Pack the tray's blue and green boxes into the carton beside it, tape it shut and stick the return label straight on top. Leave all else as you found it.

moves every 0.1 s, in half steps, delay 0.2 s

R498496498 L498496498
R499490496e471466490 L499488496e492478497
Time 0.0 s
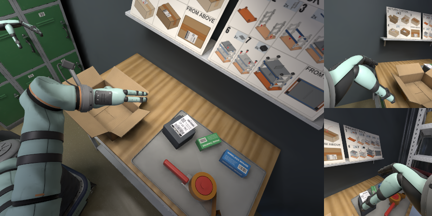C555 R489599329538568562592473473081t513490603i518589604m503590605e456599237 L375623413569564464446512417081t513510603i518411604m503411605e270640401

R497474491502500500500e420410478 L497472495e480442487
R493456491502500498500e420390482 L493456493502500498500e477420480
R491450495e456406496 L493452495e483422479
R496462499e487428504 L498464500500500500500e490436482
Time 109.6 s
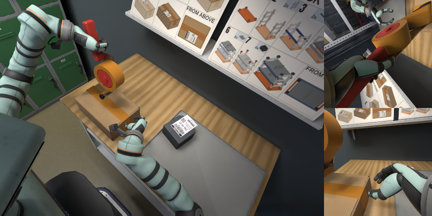C555 R491653337454567558578500562027t513518605i517557605m503558605e541659255 L466599384556540573423492564000t568461584i516473571m505473568e377633368

R599488462496512497500 L580524439471478502500e577474509
R597486462496512497500 L576526440471478502500e578480506
R597486460498512498500 L569528444469478502500e577484501
R595488458498514498500 L561532446469478502500e573490497
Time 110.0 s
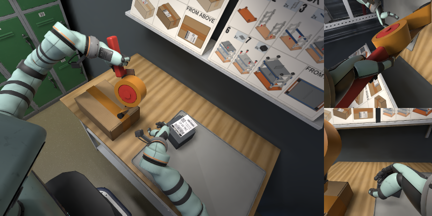C555 R516650329460569560584500555026t513520604i517558605m503559605e553652234 L486606371541557571412502548000t568461585i516473571m505473568e395625371

R596488456498514498500 L556532448470478500500
R594486455498514498500 L550534449470478500500
R592488453496516499500 L544538452470478500500
R592488453496516499500 L539538453470478498500
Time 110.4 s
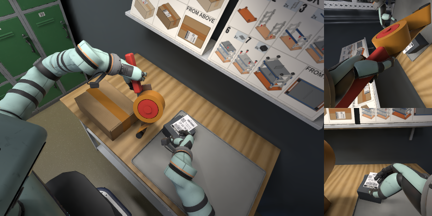C555 R536648320466570563588500547026t513520604i517559605m503559605e557649221 L497614361530570565406509534000t568461585i516473571m505473568e407623371

R590486453498516498500 L539538453468478497500
R590486453498518498500 L539538453468478497500
R592488453498518500500 L537538453470478498500e554516480
R592486453498516500500 L537538455470478498500e552520477
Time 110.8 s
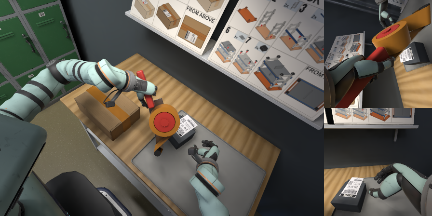C555 R559646309476572565594500535026t513520604i517559605m503559605e557641203 L507625349519584551402515512000t567461585i516473571m505473568e422623367

R590486453498516498500 L537540453470478498500
R590486453498516498500e494490475 L538544449470478498500
R590486453498516498500 L538550445470478498500
R590486455498516498500 L541556441470478498500
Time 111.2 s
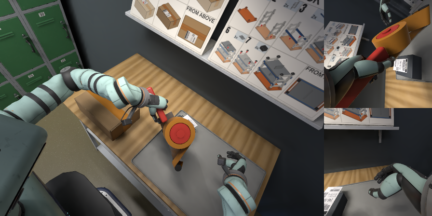C555 R578644300482572567597501525026t513520604i517559605m503559605e556636195 L515634340512592537401515494000t567461585i516473571m505473568e430625363

R588486454498518498500 L541558439472480496500
R579488457498516498500 L540560437474482496500
R566488465498512498500 L538562437476484496500
R544490476498510500500 L536564437479484495500
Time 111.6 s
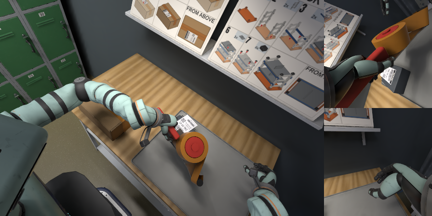C555 R601641289492574567599500512026t513520604i517559605m503559605e555633190 L526650325507598518405512473000t567460585i516473571m505473567e444632353

R524492485 L534566436481486495500
R509494493 L534566436481488495500
R500496498500502498500 L533564438481488495500
L529556444482488495500
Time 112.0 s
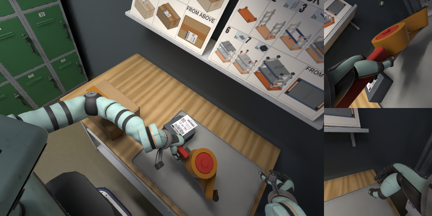C555 R608641285494574567600501508026t513520604i517559605m503559605e555632190 L535665310506600505408508460000t567460585i516473571m505474567e452641343

L523546453486490496500
L515530468490494497500
L507516481493498495500
L501504492
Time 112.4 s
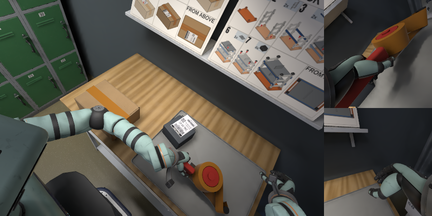C555 R609641285495574567600500507026t513520604i517559605m503559605e555632190 L541676301506600497412504453000t567460585i516473571m505474567e456645335

L498496498497500495500
hold
L496494499499500496500
hold
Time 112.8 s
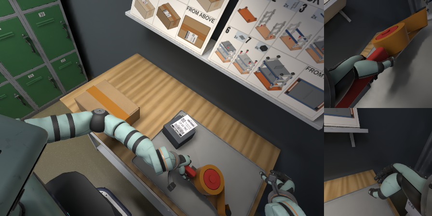C555 R608641286495574567600500507026t513520604i517559605m503559605e555632190 L542678299507600494412503452000t567460585i516473571m505474567e457647333

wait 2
R496494497
L494492501
hold
L494494499
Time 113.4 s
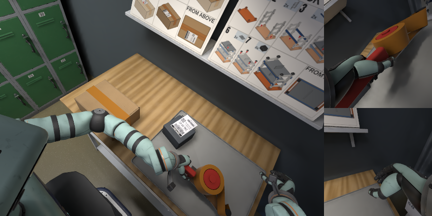C555 R608641285495574567600500507026t513520604i517559605m503559605e555632190 L542678299508600495412504452000t567460585i516473571m505474567e457647333

hold
hold
L498502500501502496500
L498514500501504494500
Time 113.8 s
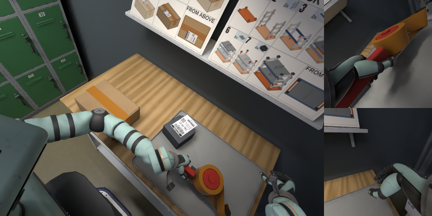C555 R608640285495574567600500507026t513520604i517559605m503559605e555632190 L541678299508600495412504452000t567460585i516473571m505474567e456647333

L498532498499508492500
L500546498497510491500
L500548500499508492500
L498540500499506494500
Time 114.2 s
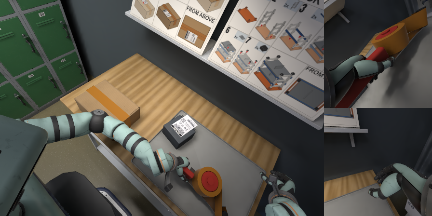C555 R608640285495574567600500507026t513520604i517559605m503559605e555632190 L542686299510599495410507457000t567460585i516473571m505474567e454651333

L496528499
L496516499
L496504497499500496500
L496498499
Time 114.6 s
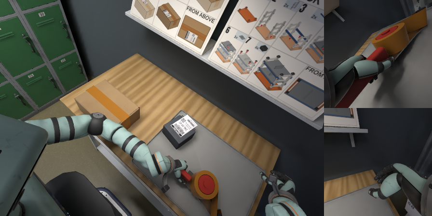C555 R608640285495574567600500507026t513520604i517559605m503559605e555632190 L542694299512599494409508460000t567460585i516473571m505474567e452655333

hold
hold
Lt498506504i500500506m500499508
L498494500500500500500t495522506i501499506m500494512
Lt496525506i501492511m500493512
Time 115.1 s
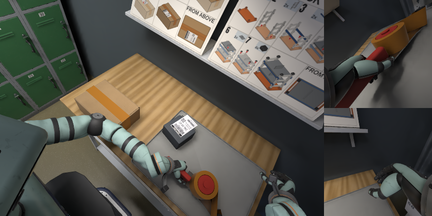C555 R608641285495574567600500507026t513520604i517559605m503559605e555632190 L542694299513599494409509460000t567460585i516473571m505474568e452656333

Lt497528503i501491511m499492512
Lt499528498i501490511m499490512
R496496499 L496498499502500500500t499518500i500489510m499489511
Lt498508501i500487509m500488510
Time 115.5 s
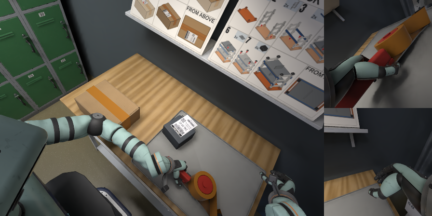C555 R608640285495574567600500507026t513520604i517559605m503559605e555632190 L542694299512599494409509460007t564486590i517466585m504466583e452655333

Lt497499503i498486508m500487509
L498496500t498496502i497485506m500486508
Lt498497502i499484505m500485507
Lt498498503i501488504m499484506
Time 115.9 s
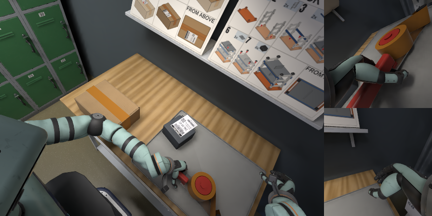C555 R608640285495574567600500507026t513520604i517559605m503559605e555632190 L542694299512599495409509460034t562498590i516450596m504451596e452655333

Li502493503m500485504
Lt490500506i502505502m500499503
Lt483501507i501497502m500492502
Lt483501507i500495503
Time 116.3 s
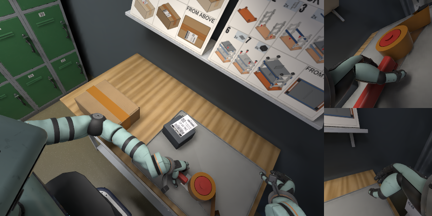C555 R608640285495574567600500507026t513520604i517559605m503559605e555632190 L542694299512599495409509460047t560495593i517437601m504435603e452655333

Lt484501505i500492502
Lt484500504i500493502
Lt483500503i500494501
Lt483499502
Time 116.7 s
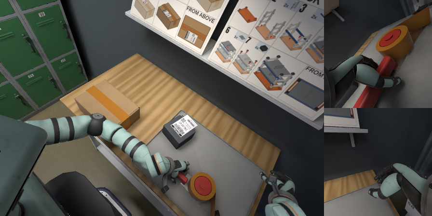C555 R608640285495574567600500507026t513520604i517559605m503559605e555632190 L542694299512599495409509460053t542496601i517433604m504428605e452655333

Lt483499501
Lt486499500
Lt491499500
hold
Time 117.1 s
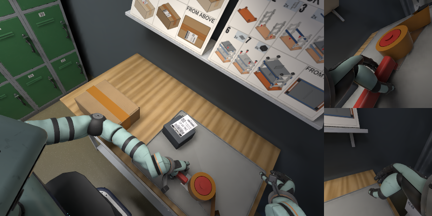C555 R608640285495574567600500507026t513520604i517559605m503559605e555632190 L542694299512599495409509460056t521495604i517428605m504427605e452655333

hold
R493496505501498496500 L496486499
R490496513499496492500 L496472499
R482496524500490488500 L498450500
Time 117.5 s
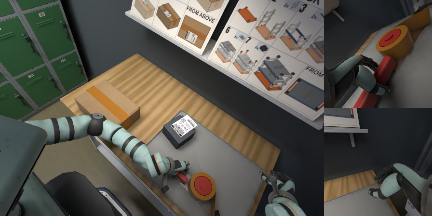C555 R608640285495574567600500507026t513520604i517559605m503559605e555632190 L542694299512599495409509460055t513494604i517427605m504427605e452655333

R477496535501486482500 L498430502e513466510
R473496543502484476500 L489418504
R468496550502480474500 L480414511500502500500
R466496554502478472500 L459424528500506502500
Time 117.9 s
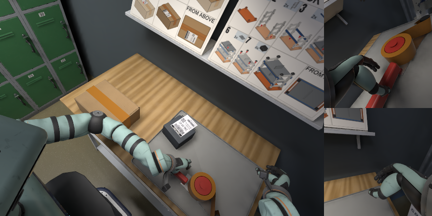C555 R606640290498574567599491514026t513520604i517559605m503559605e556635192 L542684299512599495409509460055t513494604i517427605m504427605e454651334

R466496554504478472500 L437438543500508502500
R466494554504480472500 L425450554502510502500
R466496554502480472500 L419458557502512502500
R466496554502478470500 L417462558502512502500
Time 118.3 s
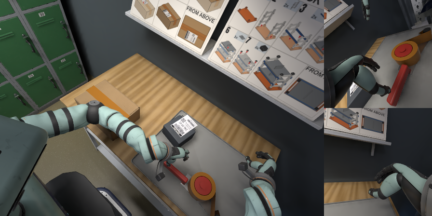C555 R599640303503573568590468530026t513520604i517559605m503559605e556642200 L532667306512599494407509464055t513494604i517427605m504427605e446646347

R468498552502478470500 L417462558501512504500
R468498552504480472500 L417462558501512504500
R468498552504480472500 L417462558502512502500
R468496552502480472500 L416466560501512504500
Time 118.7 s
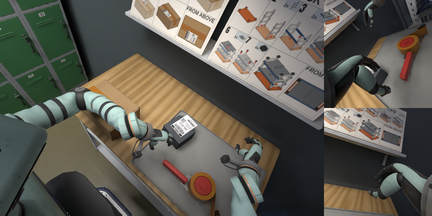C555 R593640314507572570577452542026t513520604i517559605m503559605e556646205 L517660317511599495405509471055t513494604i517427605m504427605e435644357

R468496552502478472500 L416470560501512504500
R466496552502478472500 L414476562501512504500
R468496550502480472500 L414480564501514504500
R471496544502482476500 L416486564502516502500e396502509
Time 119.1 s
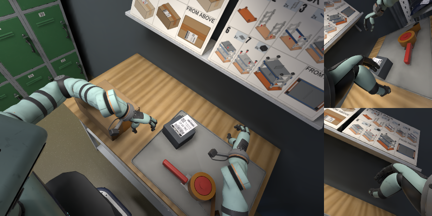C555 R586641327511568573555435553026t513520604i517559605m503559605e556649214 L497652332509600496402508482055t513494604i517427605m504427605e409639368

R476498537503484480500 L415492566502518502500e397508499
R482498526502490486500 L415498566501518504500e400508493
R488498514501494492500 L417504567501518504500e403506488
R495496505501496496500 L417508569501518504500e412506481
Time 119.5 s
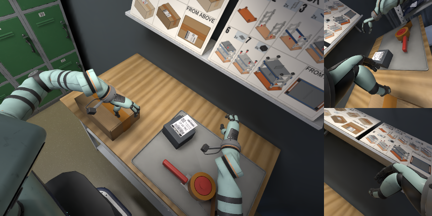C555 R580640337513565575535426557026t513520604i517559605m503559605e557649220 L478650346507600496400507494055t513494604i517427605m504427605e386639368

L417510569503518505500e421508476
L419510567503518505500
L419512567501520504500
L419512569501520504500
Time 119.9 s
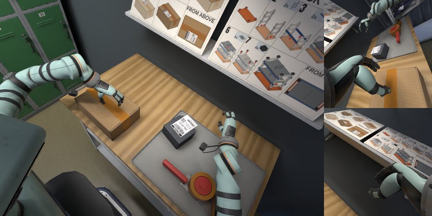C555 R580640338513564575532425558026t513520604i517559605m503559605e557648221 L463652359505600497400505506055t513494604i517427605m504427605e372641365

L419512569503518505500e459502480
L417512569503518505500e468502483
L417512567503520505500e474500486
L419510567503520505500
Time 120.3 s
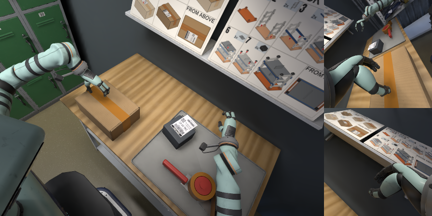C555 R579640338513564576532425558026t513520604i517559605m503559605e557648221 L445654374502600498402503521055t513494604i517427605m504427605e359640360

L419510567501518504500
L426510560501516504500
L438508549503514505500
L457506534504510503500
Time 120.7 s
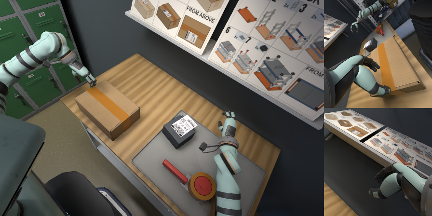C555 R579640338513564576532425558026t513520604i517559605m503559605e557648221 L428657389501600499406501535055t513494604i517427605m504427605e354639357

L473504518502506502500
L487500508
hold
hold
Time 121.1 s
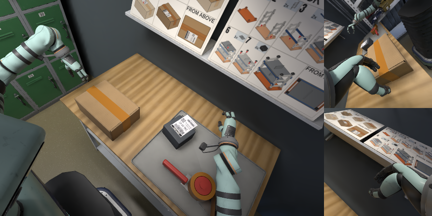C555 R579640338513564575532425558026t513520604i517559605m503559605e557648221 L417659397499600500410499543055t513494604i517427605m504427605e354637357

hold
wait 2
R501498496 L501498496
R503498496
L501498496
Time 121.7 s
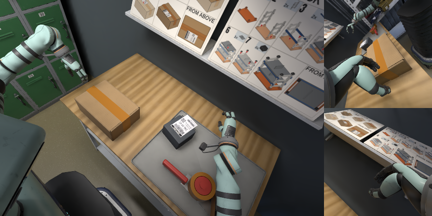C555 R580640338513564575532425558026t513520604i517559605m503559605e557648221 L417659398499600500410499543055t513494604i517427605m504427605e354637357

hold
hold
B500499501
B502491511
B506477528
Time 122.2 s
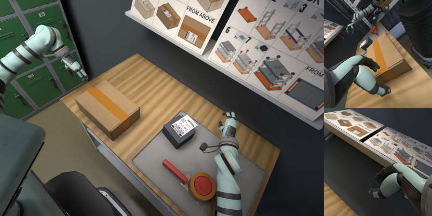C555 R580640338513564575532425558026t513520604i517559605m503559605e557648221 L417659397499600500410499543055t513494604i517427605m504427605e354637357

B510464542
B511459548
B509464543
B506476528
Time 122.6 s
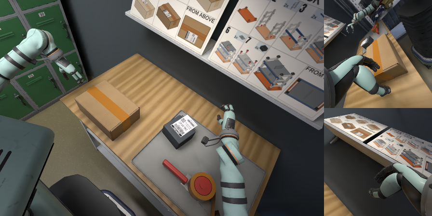C555 R580640347506564576526425561026t513520604i517559605m503559605e567648226 L413659391499600500406499534055t513494604i517427605m504427605e354637347

hold
hold
hold
hold
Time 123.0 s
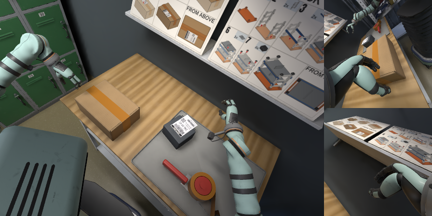C555 R582641353501564577523425562026t513520604i517559605m503559605e578648234 L412659386498600500404498528055t513494604i517427605m504427605e355637335

hold
hold
hold
hold
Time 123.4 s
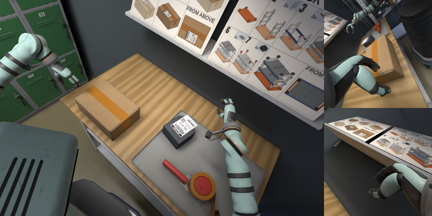C555 R581641354501564577522425562026t513520604i517559605m503559605e578648234 L411659386499600500404499528055t513494604i517427605m504427605e355637336

hold
Lt508495501i501494500m500498501
Lt531479498i502484497m500489501
Lt546459485i503465487m500465496
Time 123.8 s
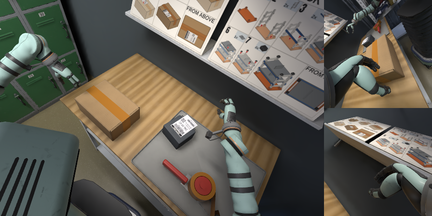C555 R581640354501564577522425562026t513520604i517559605m503559605e578648234 L411659386499600500404499528055t514494604i518426605m504426605e355637336

Lt539442470i504463481m500457488
Lt508437461i503472482m500459481
Lt488452468i502485487m500480487
Lt484474482i501492493m500491492
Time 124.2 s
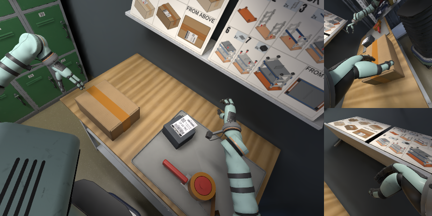C555 R581640354501564577522425562026t513520604i517559605m503559605e578648234 L411659386499600500404499528041t564439580i521388589m503383596e355637336

Lm500495495
Lt495498500i500498498
R500496498501500496500
R500494502502498486500 Li500499498
